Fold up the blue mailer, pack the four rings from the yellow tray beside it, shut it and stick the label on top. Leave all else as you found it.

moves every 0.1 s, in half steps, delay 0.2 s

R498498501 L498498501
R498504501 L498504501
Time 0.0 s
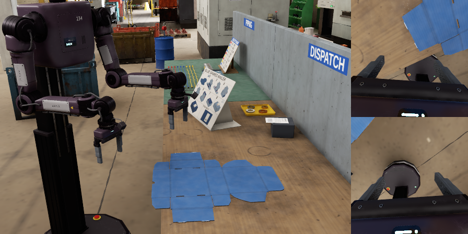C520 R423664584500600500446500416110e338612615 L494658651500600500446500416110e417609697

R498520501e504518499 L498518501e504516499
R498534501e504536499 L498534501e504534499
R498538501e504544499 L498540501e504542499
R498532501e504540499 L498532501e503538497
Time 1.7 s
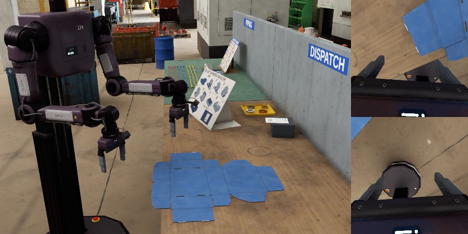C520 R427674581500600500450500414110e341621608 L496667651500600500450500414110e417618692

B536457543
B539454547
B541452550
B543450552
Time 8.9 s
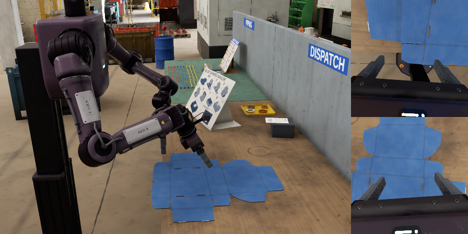C520 R518659561548586516520508402110e435611485 L477674619500600491501491400110e437588686

R413542449501502532500e524454451
R412540434496506536500e520456456
R415534427492510535500e516458462
R424526426491512533500e512462468
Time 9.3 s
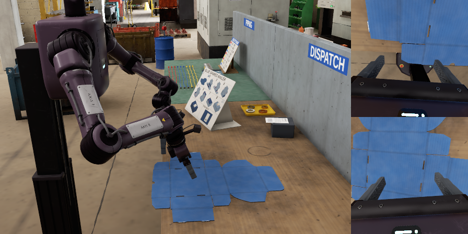C520 R499668553528594521519516403110e441598470 L477674619500600491501491400110e437588686

R433520429490512529500e509466473
R445512437489512523500e506474481
R457506452492510518500e504482488
R471504468494506513500e506488493
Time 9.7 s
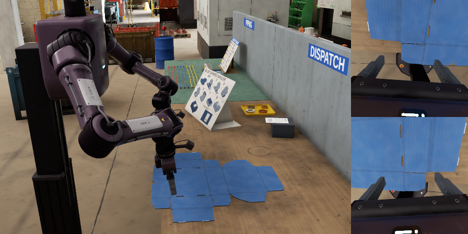C520 R485673539509599514508513401110e442592465 L477674619500600491501491400110e437588686

R486500486496502506500
hold
hold
hold
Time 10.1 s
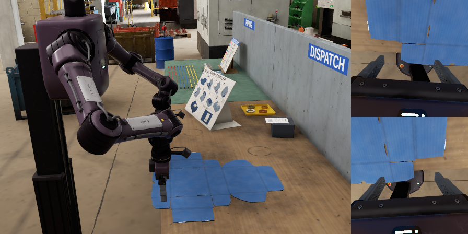C520 R478674532500600509502509400110e443588462 L476674619500600491501491400110e437588686

hold
hold
R497498499
R496498500
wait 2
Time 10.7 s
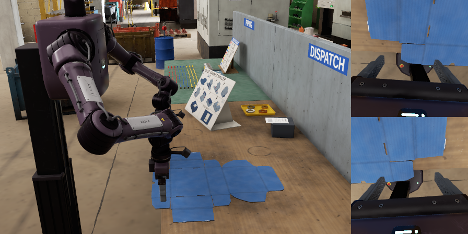C520 R478674532500600509502509400110e443589462 L477674619500600491501491400110e437588686

hold
R497512503500500500460 L496512501500498500460
R496524506500500500460 L494524502500498500460
R494536507500500500460 L493536505500500500460
R495542508 L493542505
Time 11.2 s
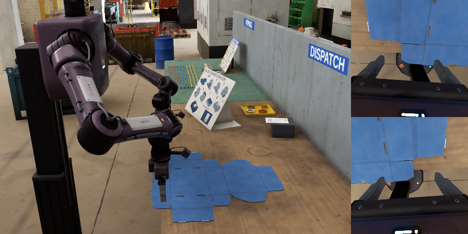C520 R478675532500600509502509400110e443589463 L476675619500600491502491400110e437589686

R496544508500500500460 L494546502499500498460
R496542508500500500464 L496542500499498498468
R498534505 L497534497
R499526503 L499526498
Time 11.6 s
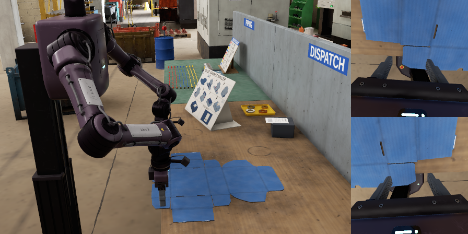C520 R477684534499600508502509400072e442593465 L476684620500600491502491400067e435591685

R498518501 L497520499
R498514501 L497514499
R497514499 L497512499
R498512501 L497512499
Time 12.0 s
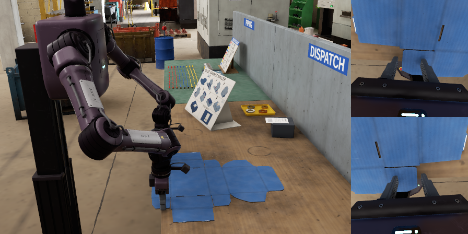C520 R477691534499600508502508400050e441595467 L475691620500600491503491400050e435593683

R498510501
L497510499
hold
L497510499498500501500
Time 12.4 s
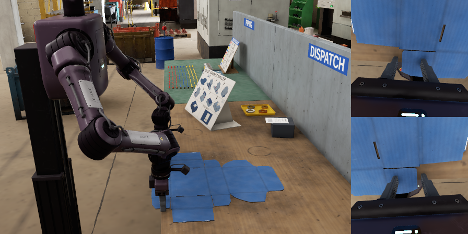C520 R477692534500600508502508400050e442595468 L475692620501600492503492400050e435594682

hold
R496506508 L499506492
R497504516 L498502484
R497502520 L499502479
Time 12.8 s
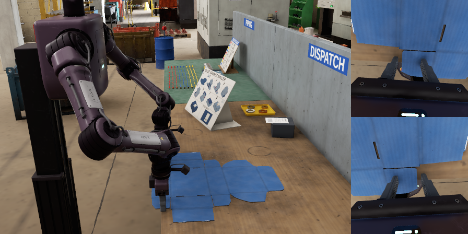C520 R477692534500600507502507400050e442596468 L475692620501600493503493400050e435594682

R496500525 L498500477
R497494514 L498494484
R496484508506500500500 L498484488
R496468512511500500500 L497468486489500500500
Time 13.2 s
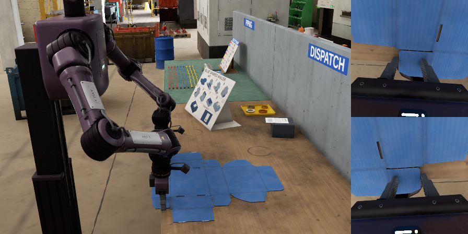C520 R477692537500600506502506400051e442597470 L475692617500600494503494400051e436595681

R496458518515500501500 L498458482485500499500
R495454527519500499500 L497454474480500499500
R497454537522500501500 L497454463478500499500e499482515
R495458549522500501500 L499458451478500499500
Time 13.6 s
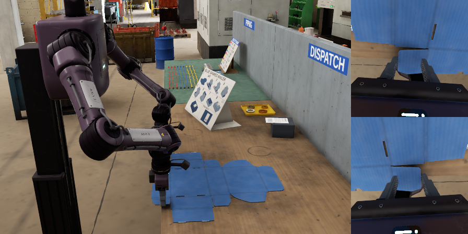C520 R477687537499599511502511401052e442595467 L476687616500599489503489401051e435593683

R496466559520500501500 L499466441480502499500
R496478565520498501500e511508513 L499476434481502501500
R495490568518498502500 L500490432481500501500
R497506567518500502500 L501504434481500501500
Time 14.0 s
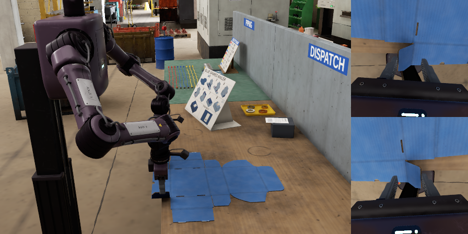C520 R477677544500598521501521402052e441593466 L476677610501598478503478402052e435590685

R496518563520500501500 L499518441481500501500
R496530553520500501500 L500530449481500501500
R497540539520500503500 L500540460481500501500
R499530537522500501500 L501530461478500499500
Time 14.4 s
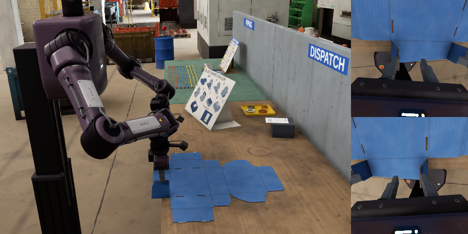C520 R477673558500595533502533405048e444596470 L476673596501594467502467406048e437594681

R494532525519500499500 L494532472480500499500
R492536514516500498500 L493536488484500497500
R494536502512500498500 L496536500489500498500
R497522497 L499522503
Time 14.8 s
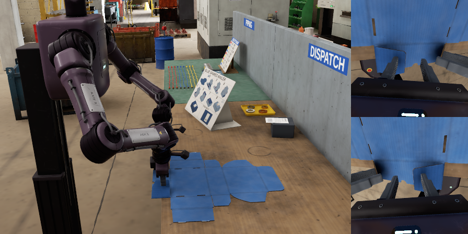C520 R477683566499589546501547411050e439600472 L476683588501588453502453412050e433599679

R500504494500500500500 L500504504500500500500
R501480478492500501500 L501480519511500500500
R500458460481500501500 L499458539520500501500
R501460444472500500500 L497458556528500500500
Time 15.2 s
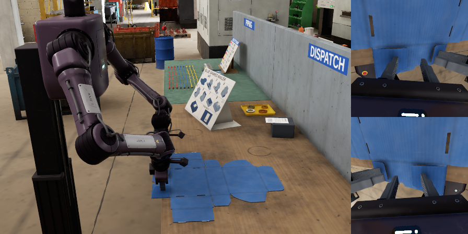C520 R476686566499587550502550413050e438601472 L476686588501587450502450413050e432599679

R504474437468500499500 L498474565532500499500
R525488452474500499500e535488508 L522488547525500499500
R551496477483500500500 L550500526515500501500
R577502482485500501500 L576504521513500501500e556502467
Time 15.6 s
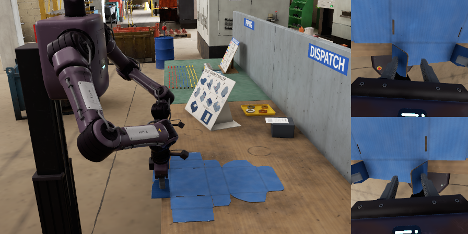C520 R477679554499595533501533405050e441596468 L476679600501595468502468405050e434594683

R594504476485500499500 L591504526515500501500e565498461
R598504470487500499500 L593504534515500501500e560494461
R594504465487500500500 L590504537513500500500
R591504464487500500500 L591504539513500500500
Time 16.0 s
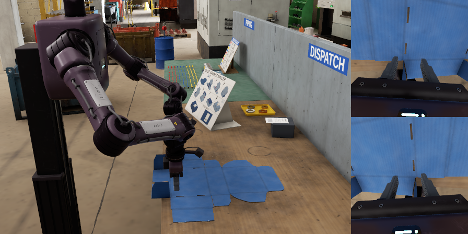C520 R493679549499598521502521402050e451595475 L492679606501598479502479402050e445594676

R591504464489500498500 L590506542511500500500
R591512464490500497500 L589512540508500499500
R584520467493500498500 L581518536508500499500
R564520477 L564520528
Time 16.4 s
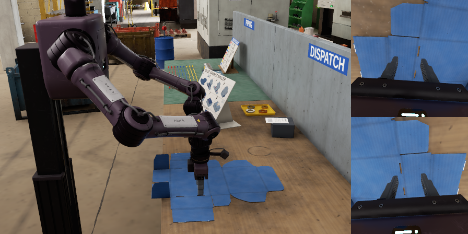C520 R517681540499599511502511401050e465592487 L515681616500599488503488401050e459591665

R541516485 L541518519
R518510491 L518510508
L503500501
hold
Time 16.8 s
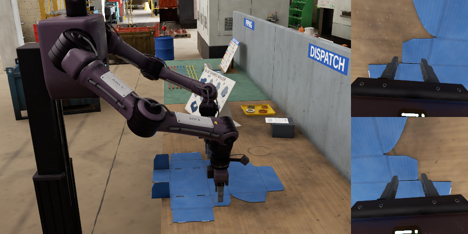C520 R530686535499600509502509400050e470590494 L528686621500600491503491400050e465590658

L496498501
hold
hold
hold
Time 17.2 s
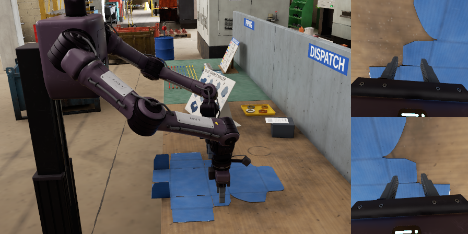C520 R530686535500600509502509400050e470590494 L528686621500600491502491400050e465590658

L496500501
hold
hold
hold
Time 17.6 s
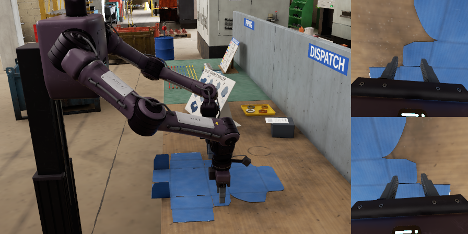C520 R530686535500600509502509400050e470590494 L528686621500600491503491400050e465590658

R497516499 L499514496
R496530501 L499528492
R497530503 L497528491
R498520505 L495520493
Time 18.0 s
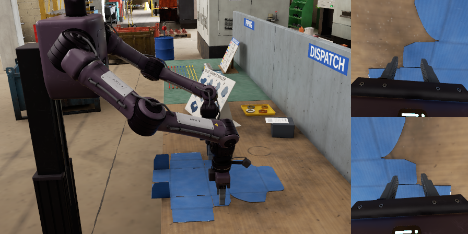C520 R530689535500600509501509400050e470590495 L528689621500600491503491400050e466590657

R496510508 L497510492
R496502512500498500500 L498502488
R496502518 L498502484
R496500518 L498500482
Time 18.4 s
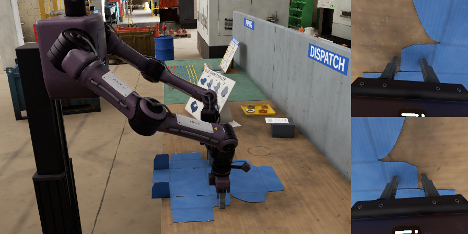C520 R530692536500600508502508400051e470591498 L529692620500600492503492400050e466591653

R495494517 L497492486
R497484510 L497482491496502500500
R497468514508500499500 L497468486491502499500
R496456518515500499500 L496458482485500499500
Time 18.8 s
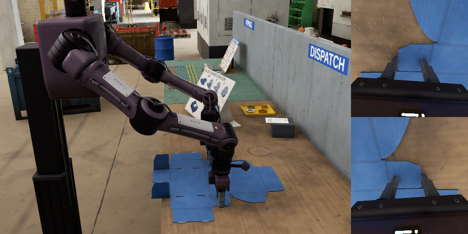C520 R530691537499600507502507400051e471591499 L529691618500600492502492400051e466591653

R495450527519500499500 L496452472480500499500
R495450538522500501500 L497452463478500499500
R495458549522498501500e505492496 L497458450480502499500
R495468557520498501500 L498466443481502501500
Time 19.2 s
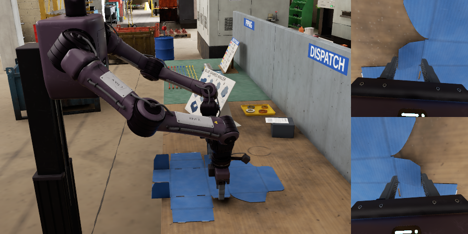C520 R530681541500599517501517402052e469590493 L529681615501598482503482402051e465590659

R496478563518498502500 L497478435483500500500
R494490566515500501500 L499492434483500500500e508504482
R494504566517500500500 L498506437484502502500
R494518560518498502500 L498518443484500502500
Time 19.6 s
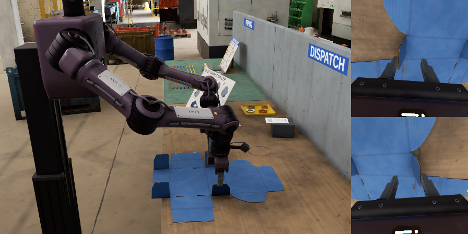C520 R530673552500596527502527404050e471589494 L529673604502596473502473404050e466589657

R495530551518500502500 L498528448481500501500
R496540540520500501500 L497538458480500499500
R497532539522500501500 L500532460478500498500
R493530528519500499500 L494532472480500499500
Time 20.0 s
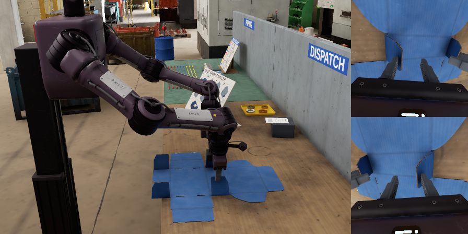C520 R530677562499593537502537407050e470591498 L529677594500593463502463407050e466591654

R492534514516500498500 L491534488487500499500
R494534500512500498500 L494534500490500497500
R496522495 L497520503493500498500
R498502494 L498502505500498500500
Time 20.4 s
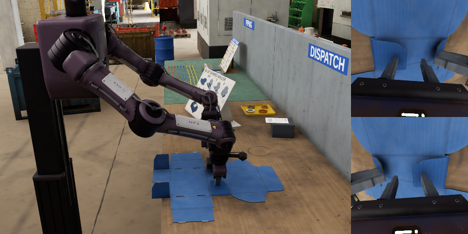C520 R530685567499587549502549413050e469594502 L529685589501587452502452413050e465595650

R499478481489500500500 L499478520511498500500
R498458460478500499500 L497458539520500501500
R498458443472500500500 L497458555528500500500
R493472434470500500500 L491472563532500501500
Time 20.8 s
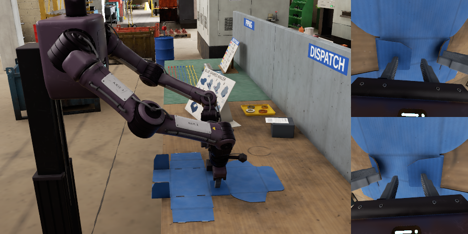C520 R530683564499589545502545411050e468595501 L529683592501589455502455411050e464595651

R474486452477500500500 L472486545524500502500
R452496475485500499500 L450496525515500501500
R432502472487500499500e474506458 L431502526513500500500
R423504454485500499500 L422502542515500499500
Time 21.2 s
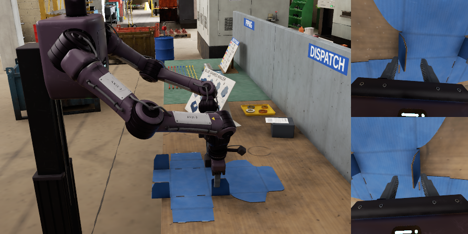C520 R526679552499596527502527404050e468592494 L525678603501596473502473404050e464592658

R437506432485500501500 L434504565513500501500
R457506413487500500500 L454506583511502502500e472484551
R471506404489500500500 L466508593511500500500
R474510405489500500500 L469510595511500500500
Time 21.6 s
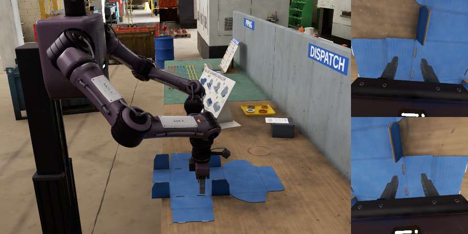C520 R512679540500599517502517401050e460593482 L511679615501599483502483402050e454593669

R473514410492500501500 L469514590509500501500
R473520416494500500500 L470520581506500500500
R478520435 L474522563
R484518457 L484518542
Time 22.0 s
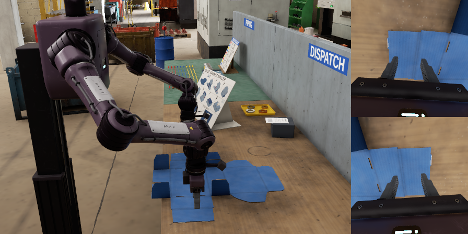C520 R507682519500600509502509400050e452590470 L504682635500600490502490401050e446589680

R494510479 L493510522
R498504494
hold
hold
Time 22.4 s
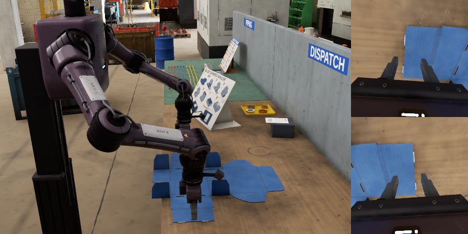C520 R504686512500600509502509400050e448588465 L501686643501600491502491400050e442587684

R497498499
hold
R497498499 L496498500
hold
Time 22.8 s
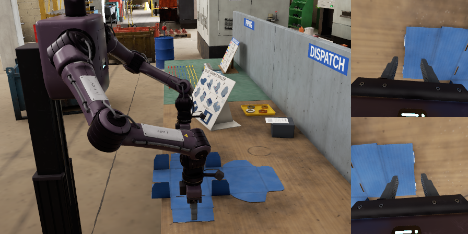C520 R504686512500600509502509400050e448588465 L502686643501600491502491400050e442587684

hold
hold
R499516503 L499516496501500502500
R498534507 L500534494503500501500
R499532509498500501500 L501534491
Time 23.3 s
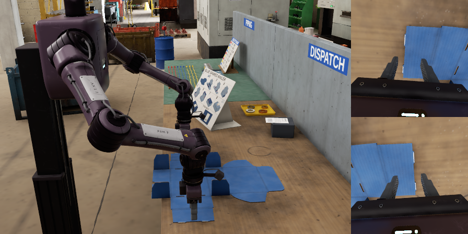C520 R504687512500600509502509400050e448589466 L501687643500600491502491400050e442588684

R499522509 L499522492504500500500
R498510511497500499500 L498510488
R497502514 L497502486
R496502518 L497502480
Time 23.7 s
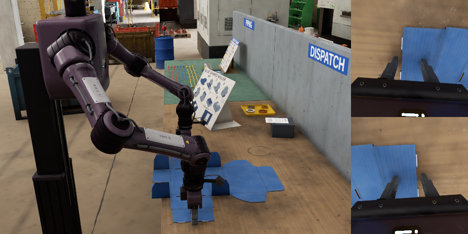C520 R504692513499600507502507400051e449591469 L502692641500600494502494400050e444590681

R496500518 L498500482
R497494514 L499492485
R497484510 L498482490
R499470513500500500500 L500470487500502500500
